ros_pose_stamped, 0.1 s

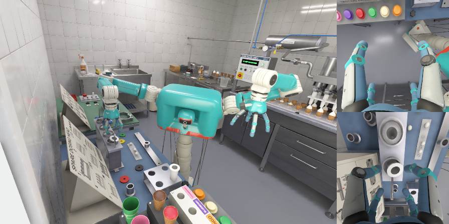R 418 -356 255, 1 0 -100, -6 100 0, 67, tips 0 -40 123, 40 0 123, 0 40 123, -40 0 123. L 390 323 418, 0 0 -100, 0 -100 0, 126, tips 0 73 123, 73 0 123, 0 -73 123, -73 0 123. Base. Camera 1127 143 736, -89 -23 -39, -29 95 8
right_pose: {position: {x: 0.4176, y: -0.3560, z: 0.2552}, orientation: {x: -0.030, y: 1.000, z: 0.001, w: 0.004}}
right_gripper: {position: 0.0672}
right_thumb: {thumb_x: 0.0000, thumb_y: -0.0402, thumb_z: 0.1226}
right_index: {index_x: 0.0398, index_y: 0.0000, index_z: 0.1229}
right_middle: {middle_x: 0.0000, middle_y: 0.0404, middle_z: 0.1231}
right_ring: {ring_x: -0.0395, ring_y: 0.0000, ring_z: 0.1229}
left_pose: {position: {x: 0.3898, y: 0.3227, z: 0.4178}, orientation: {x: -1.000, y: 0.000, z: 0.001, w: 0.000}}
left_gripper: {position: 0.1261}
left_thumb: {thumb_x: 0.0000, thumb_y: 0.0727, thumb_z: 0.1231}
left_index: {index_x: 0.0728, index_y: 0.0000, index_z: 0.1231}
left_middle: {middle_x: 0.0000, middle_y: -0.0728, middle_z: 0.1231}
left_ring: {ring_x: -0.0728, ring_y: 0.0000, ring_z: 0.1231}
base: {forward: 0.0000, left: 0.0000, turn_left: 0.000}

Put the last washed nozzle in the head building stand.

right_pose: {position: {x: 0.4206, y: -0.3235, z: 0.2909}, orientation: {x: -0.030, y: 1.000, z: 0.001, w: 0.003}}
right_gripper: {position: 0.0724}
right_thumb: {thumb_x: 0.0000, thumb_y: -0.0425, thumb_z: 0.1228}
right_index: {index_x: 0.0431, index_y: 0.0000, index_z: 0.1232}
right_middle: {middle_x: 0.0000, middle_y: 0.0424, middle_z: 0.1231}
right_ring: {ring_x: -0.0425, ring_y: 0.0000, ring_z: 0.1229}
left_pose: {position: {x: 0.3901, y: 0.3228, z: 0.4175}, orientation: {x: -1.000, y: 0.000, z: 0.001, w: 0.000}}
base: {forward: -0.0001, left: 0.0000, turn_left: 0.000}
